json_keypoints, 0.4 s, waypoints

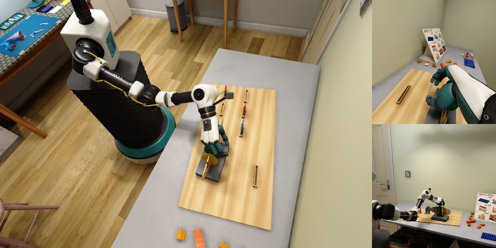R 672 -537 159, 48 -28 -83, -25 -95 18, 35, tips 15 22 124, 24 72 125, 6 72 125, -10 40 66, -21 39 60. Base. Camera 642 -863 864, -15 52 -84, 99 7 -14
{"arm": {"points": [615.3, -503.6, 259.3, 679.1, -510.6, 154.2, 665.6, -563.2, 164.0], "thumb": [15.0, 21.7, 124.2], "index": [23.9, 72.0, 125.1], "middle": [6.4, 71.8, 125.5], "ring": [-9.9, 40.2, 66.0], "little": [-21.4, 39.2, 59.5]}, "base": [0.0, 0.0, 0.000]}

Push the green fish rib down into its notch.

{"arm": {"points": [615.2, -503.3, 244.0, 679.3, -510.0, 139.0, 665.5, -562.8, 148.6], "thumb": [15.1, 21.8, 124.3], "index": [24.7, 72.1, 125.0], "middle": [6.4, 71.6, 125.5], "ring": [-9.9, 40.4, 66.0], "little": [-21.3, 38.8, 60.0]}}
